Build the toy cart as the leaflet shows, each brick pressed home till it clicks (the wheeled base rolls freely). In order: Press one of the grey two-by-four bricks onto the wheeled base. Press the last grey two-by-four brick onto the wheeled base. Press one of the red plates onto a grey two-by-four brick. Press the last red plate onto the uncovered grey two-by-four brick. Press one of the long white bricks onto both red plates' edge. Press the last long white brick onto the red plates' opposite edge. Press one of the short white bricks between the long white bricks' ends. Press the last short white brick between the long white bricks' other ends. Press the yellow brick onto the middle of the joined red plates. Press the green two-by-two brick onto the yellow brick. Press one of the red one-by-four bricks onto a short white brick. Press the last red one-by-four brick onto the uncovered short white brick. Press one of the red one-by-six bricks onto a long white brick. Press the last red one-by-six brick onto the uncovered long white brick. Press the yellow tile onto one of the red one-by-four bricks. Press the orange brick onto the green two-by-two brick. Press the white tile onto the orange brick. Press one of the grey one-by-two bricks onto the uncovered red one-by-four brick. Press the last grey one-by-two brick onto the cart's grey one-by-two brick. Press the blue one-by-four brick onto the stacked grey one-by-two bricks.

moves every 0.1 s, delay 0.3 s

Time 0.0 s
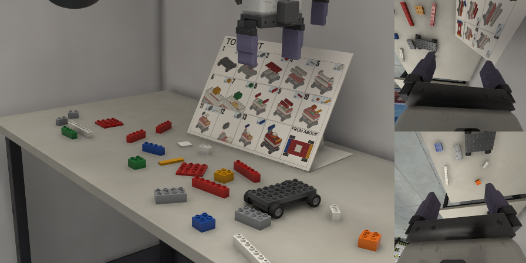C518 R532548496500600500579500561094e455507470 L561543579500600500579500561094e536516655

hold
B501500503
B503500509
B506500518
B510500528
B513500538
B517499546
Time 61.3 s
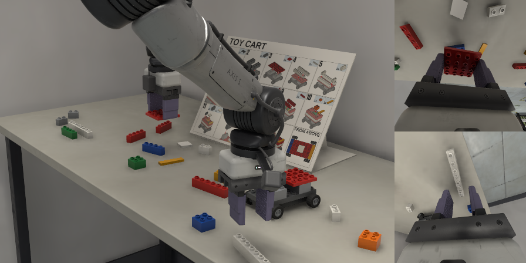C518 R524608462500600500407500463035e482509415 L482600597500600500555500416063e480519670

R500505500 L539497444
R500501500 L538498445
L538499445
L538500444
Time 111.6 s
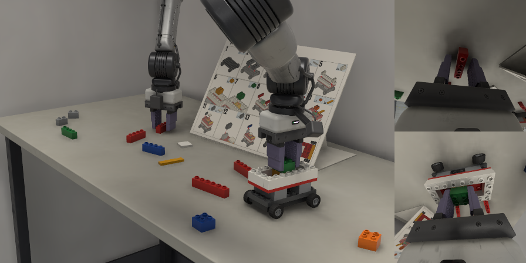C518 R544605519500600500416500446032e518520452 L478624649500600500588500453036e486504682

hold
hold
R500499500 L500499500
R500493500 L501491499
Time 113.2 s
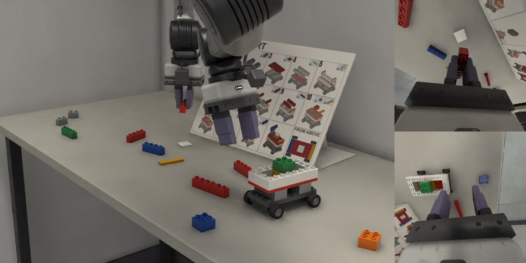C518 R517587502526592470423500436047e511518439 L496596603499600500599501490015e489513676

R462512479488495489500e462521497 L525490438499485500500
R469517483492496492500e457519495 L525492438500485500500
R477520488495498495500e461514495 L525493438500484500500
R489517493e473509498 L526494437500484499500
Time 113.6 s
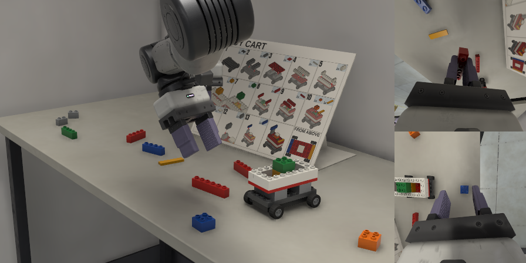C518 R502589494542580457428500430047e504522439 L505592579500600500599500510015e488528661

R496512498e485505499 L526496438500485499500
R500506499e493502500 L525497438500485500500
L525499437500485500500
L525502437500488500500
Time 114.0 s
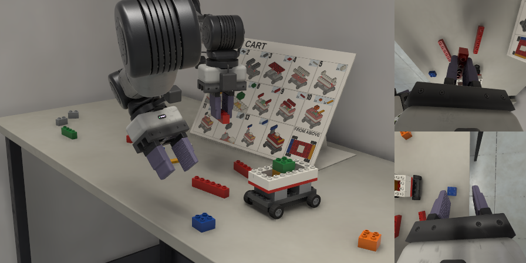C518 R494597489548574454430500428047e487529438 L517589549500600500593500536015e491545626

L524505440499491499500
R500500501 L521511450499495499500
L515516462
L508517479
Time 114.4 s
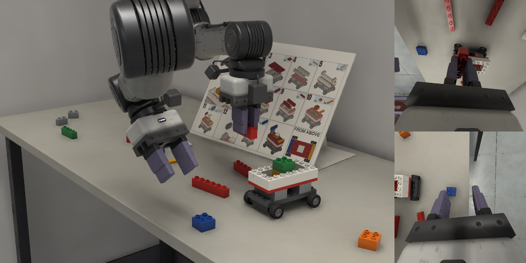C518 R494598489548574454430500428047e486529438 L527590525500600500586500551015e495548603

L503516494
L500510502
L500504502
hold
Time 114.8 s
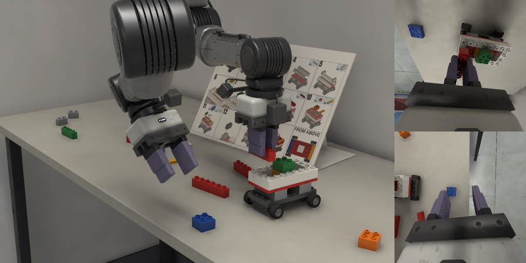C518 R494598489548574454430500428047e486529438 L533596510500600500584500554015e500546586

L500500500
L500501501
L500505501500499500500
L501510501
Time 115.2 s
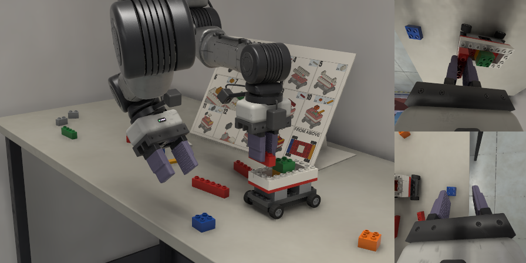C518 R494598489548575454430500428047e486529438 L533598511500600500584500554015e500546586

L501511501
L501510500
L500508500
L500505500
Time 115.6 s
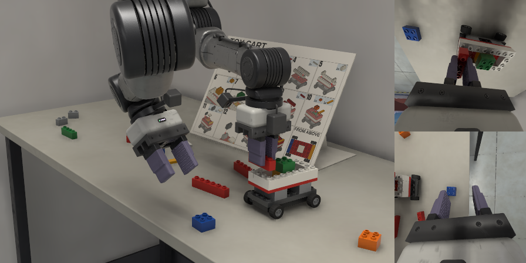C518 R494598489548575454430500428047e487529438 L533600511500600500584500554015e500546586

L500504500
L500504500
L500503500
L500503500
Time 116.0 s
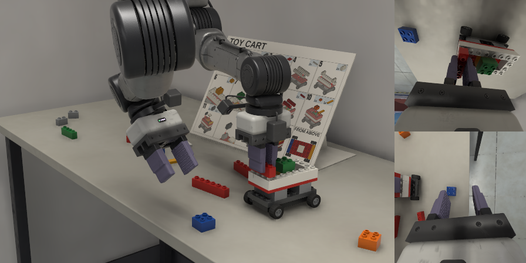C518 R494598489548575454430500428047e486529438 L533604511500600500584500554015e500546586

L500502500
L500500500
hold
hold
L500500500500500500523
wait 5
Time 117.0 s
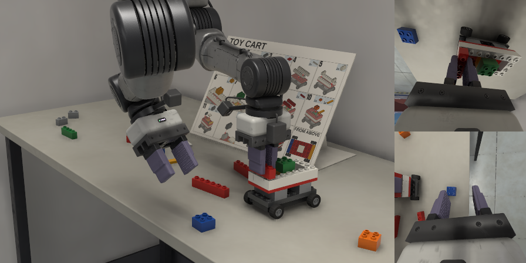C518 R494598489548575454430500428047e487529438 L533604511500600500584500554015e500546585

hold
hold
L500497500
L500490500
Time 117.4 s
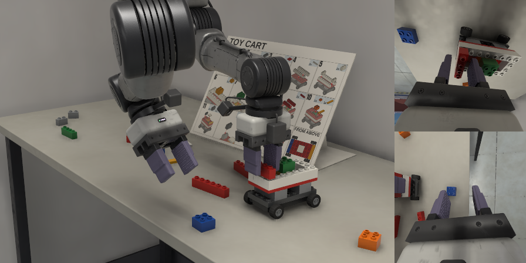C518 R494598489548575454430500428047e487529438 L533604511500600500584500554038e500546585

L500487500
L500488500
L503492502500500501500
L507496505499500502500
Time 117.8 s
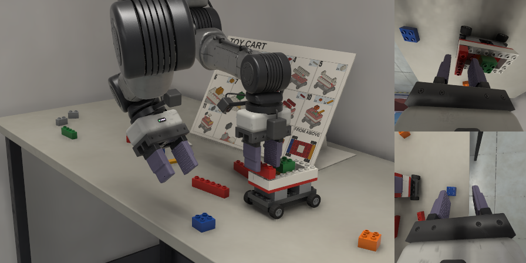C518 R494598489548575454430500428047e486529438 L533601511500600500584500554038e500546586

L511499508499500503500
L512501509499500503500
L509503506498500502500
L504504502
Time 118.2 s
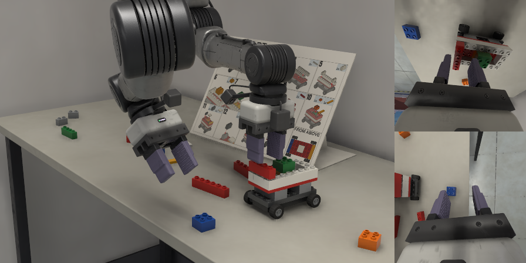C518 R494598489548575454430500428047e486529438 L535598513498600499584502554038e501546587

L500506500
L500508500501500500500
L500507500502500498500
L500507500503500495500
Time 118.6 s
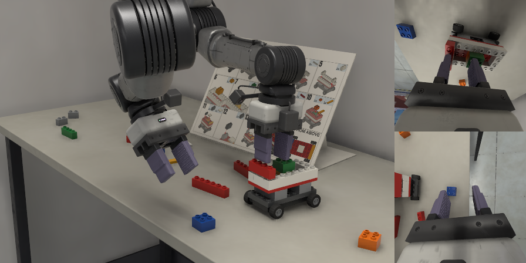C518 R494598489548575454430500428047e486529438 L538600515496600497584505554038e503546589

L499507500503500494500
hold
L500503500
L500499500500500501500
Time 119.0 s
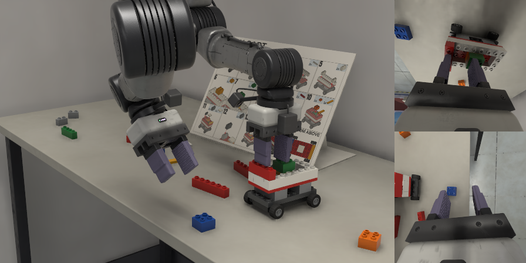C518 R494598489548575454430500428047e486529438 L538601515500600500584500554038e503546588

L500496500
R500500500 L500496500
hold
hold
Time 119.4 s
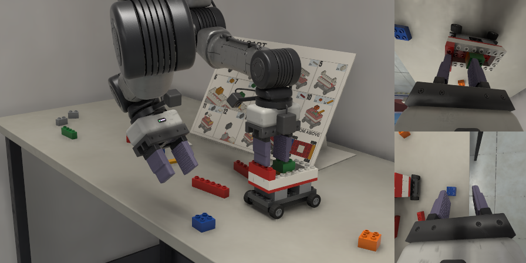C518 R494598489548575454430500428047e486529438 L538600515500600500584500554038e503546588

hold
L498492503
L493485510500501500500
L482484526500505501500
L471486542500509501500
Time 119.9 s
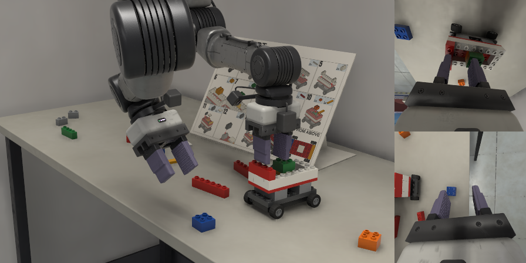C518 R494598489548575454430500428047e486529438 L538600515500600500584500554038e503546588

L464490552500513500500e484502559
L462495555500517500500
L462498556500519500500
L461500555500519500500
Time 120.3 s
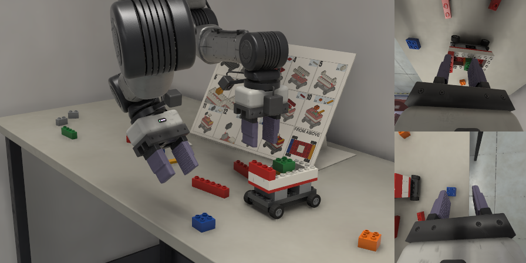C518 R494598489548575454430500428047e486529438 L529592528500600500589500546038e496548607

L461502555501519500500
L461504555501519501500
L462505555500519501500
L462506555500519500500
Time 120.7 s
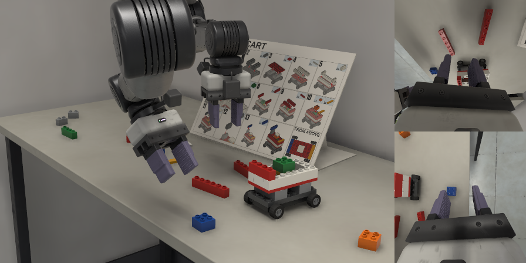C518 R494598489548575454430500428047e486529438 L512591552501600500598500520038e490543634

L462508555500518500500
L462509554500518500500
L463510554500519500500
L463512554500519500500
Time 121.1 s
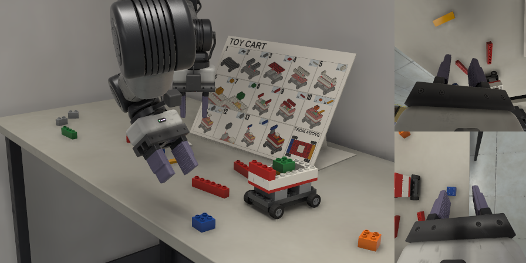C518 R494598489548575454430500428047e486529438 L495594576500600500600500491038e487530658

L463514554501518500500
L463516552501518500500
L464520551500516501500
L466524549500512501500
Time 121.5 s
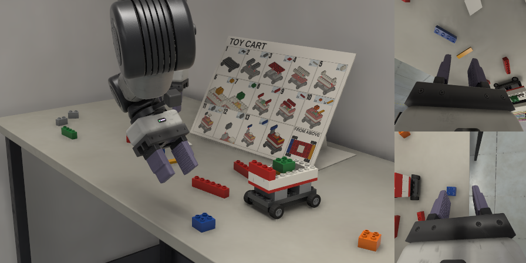C518 R494598489548575454430500428047e486529438 L479598600500600500593500464038e486515674

L473528540500507500500
L481530527500503500500
L490525513
L497517504
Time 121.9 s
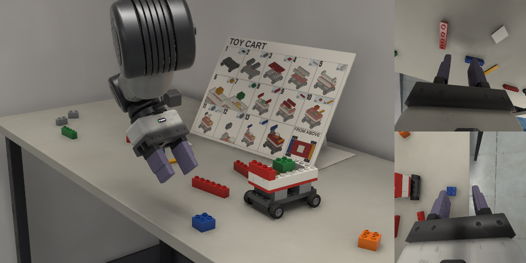C518 R494598489548575454430500428047e486529438 L464608621500600500583500445038e484508679

L500509500
hold
hold
hold
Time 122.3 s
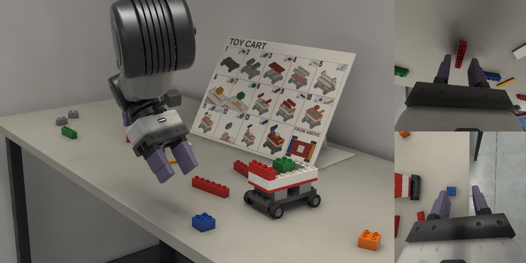C518 R494598489548575454430500428047e486529438 L460617627500600500583500444038e482511677

L500505500
L499511500500501500500
L499513500
L500511500
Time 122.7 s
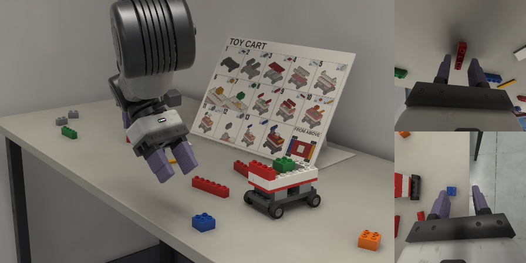C518 R494598489548575454430500428047e486529438 L460618627500600500583500444038e481512677

L501508500
L500506500
hold
hold
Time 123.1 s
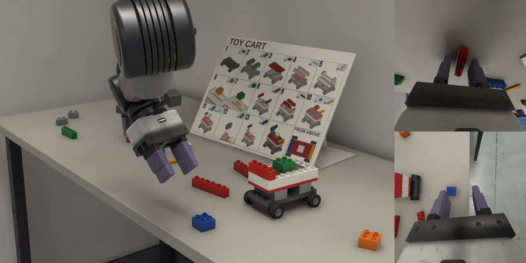C518 R494598489548575454430500428047e486529438 L460623627500600500582500443038e481514675

hold
R502499509500500500488e495505505
R504498520e492511513 L500500500
R508500538
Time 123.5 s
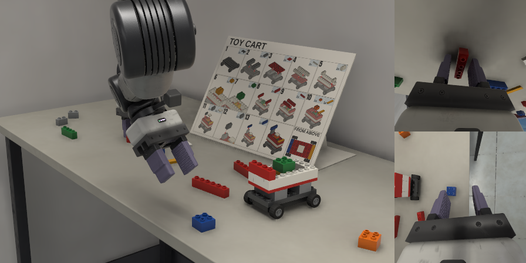C518 R494598489548575454430500428047e486529438 L460624627500600500582500443038e480515674

R512502552
R515505562
R514508564
R514513562
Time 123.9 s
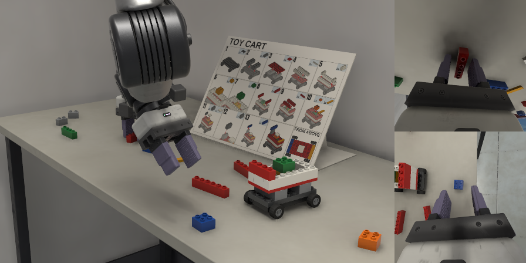C518 R497598504548575454430500428036e486536449 L460624626500600500582500443038e480515674

R513518559
R510524548
R507528534
R503525516e499501525
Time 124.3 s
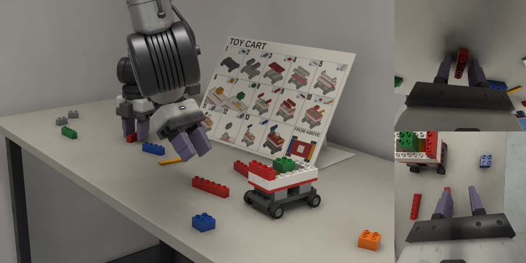C518 R503603531548574453430500428035e488544475 L460624627500600500582500443038e480515674

R501517504
R501509499
hold
hold
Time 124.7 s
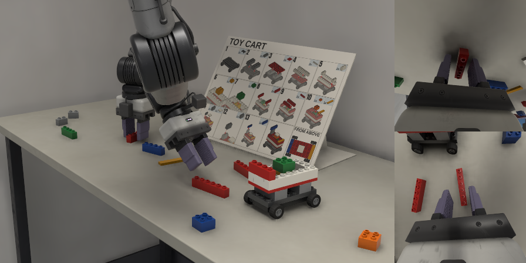C518 R505613540548574453430500428035e488545488 L460624627500600500582500443038e480515674

hold
L500500500500500500462
hold
L500500500
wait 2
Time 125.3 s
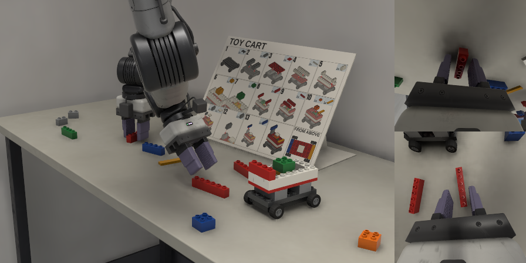C518 R505614540548575454430500428035e487545488 L460624627500600500582500443038e480515674

hold
hold
hold
L500499500
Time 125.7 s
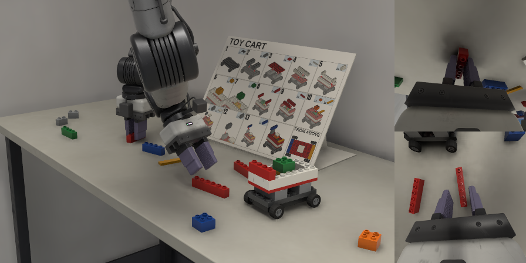C518 R505614540548575454430500428035e487545488 L460624627500600500582500443015e480515674

L501491500
L504481498500499500500
L516470493500496500500
L530463485500493500500
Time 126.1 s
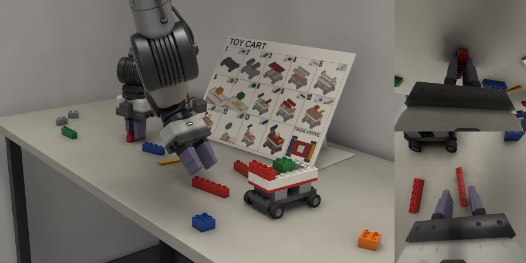C518 R505614540548575454430500428035e487545488 L460623626500600500582500443015e481514675

L542464477500489500500e522490508
L548469471500485500500e522497503
L551475467500483500500
L551479465500482500500
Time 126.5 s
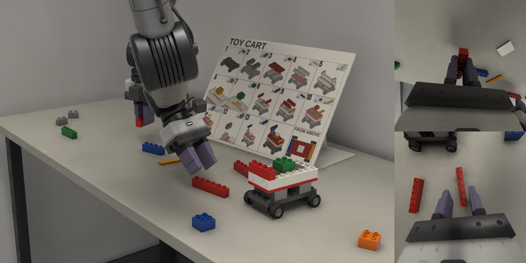C518 R505614540548575454430500428035e487545488 L471608620500600500588500452015e487508680

L550482462500483499500
L550484460500483499500
L549486458500483500500
L547488457500483500500
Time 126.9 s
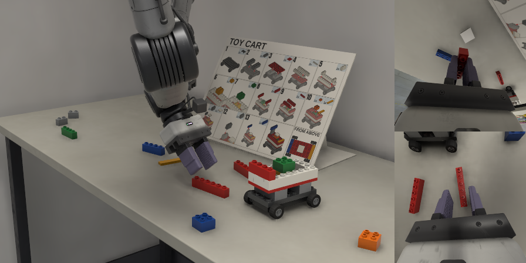C518 R505614540548575454430500428035e487545488 L493598606500600500597500476015e494512677

L546489455500482500500
L545490454500482500500
L544491453500483499500
L543493452500483499500
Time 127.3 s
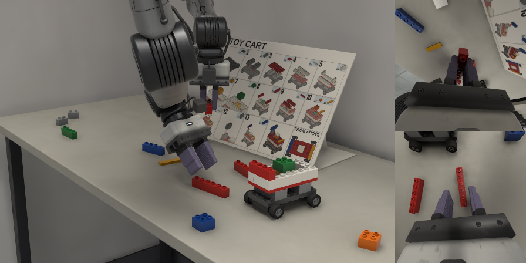C518 R505614540548575454430500428035e487545488 L511593589500600500600500499015e498521668

L541495451500483500500
L539496449499483500500
L538497448500483499500
L536499447500484500500
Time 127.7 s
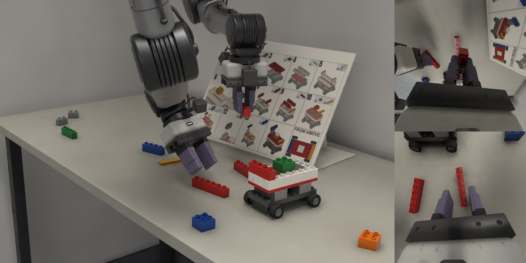C518 R505614540548575454430500428035e488545488 L530590569500600500597500525015e505534649

L534502445500487500500
L531505446500490499500
L525511454500494499500
L518516465
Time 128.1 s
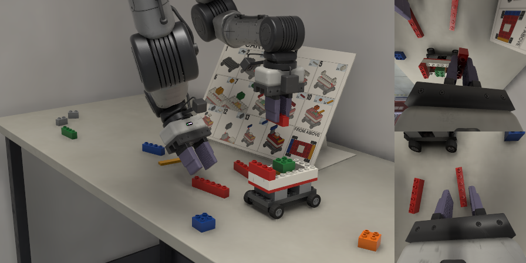C518 R505614540548575454430500428035e487545488 L548590542499600500587501550015e515543617

L509517482
L502515495499500499500
L499510501
hold
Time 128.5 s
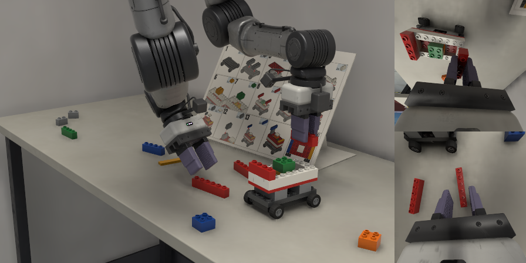C518 R505614540548574454430500428035e487545488 L556595527500600501584500554015e520543599

hold
hold
L500505501500500501500
L501510500
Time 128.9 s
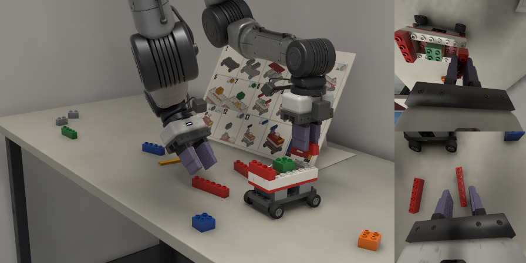C518 R505614540548575454430500428035e488545488 L556598527500600500584500554015e520543599

L501512500
L500511500
L499508500
L500505499
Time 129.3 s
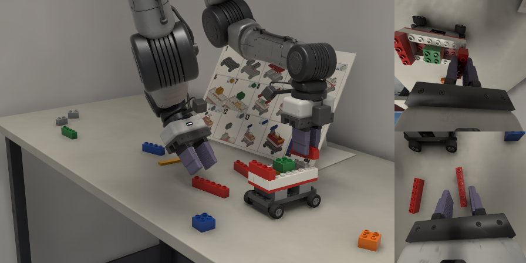C518 R505614540548575454430500428035e488545488 L557601527499600500584501554015e520543599

L500504500
L500504500
L500503500
L500502500
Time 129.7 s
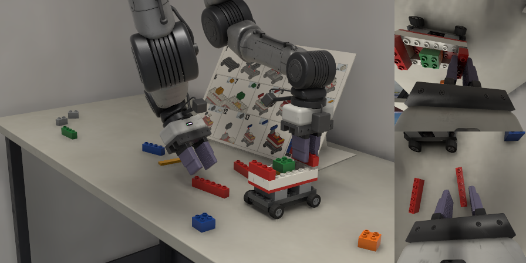C518 R505614540548575454430500428035e488545488 L556604527499600500584501554015e519543598

hold
L500500500
hold
hold
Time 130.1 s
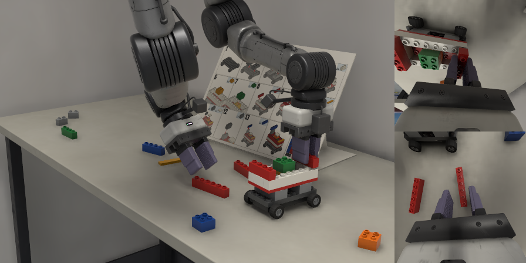C518 R505614540548575454430500428035e487545488 L556604527499600500584501554015e519543598

hold
L500500500501500500523
hold
hold
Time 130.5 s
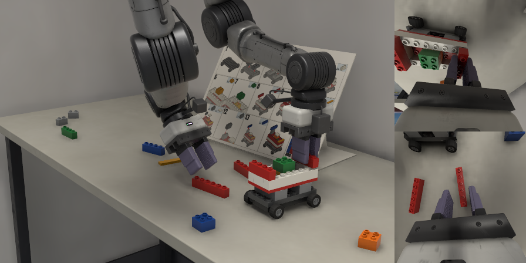C518 R505614540548575454430500428035e488545488 L556604527499600500584501554015e519543598

hold
hold
hold
R499501500 L500497500
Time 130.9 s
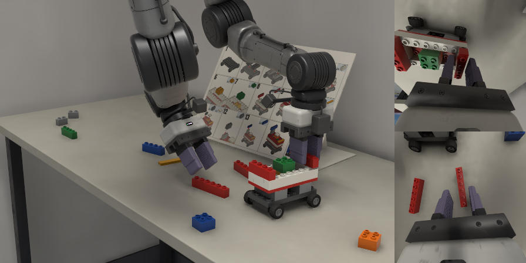C518 R505614540548575454430500428035e488545488 L556604527499600501584500554036e519543598

R499504499 L500490500
R499507499 L500487501e504499505
R499507499 L500488500
R500506500 L498491498
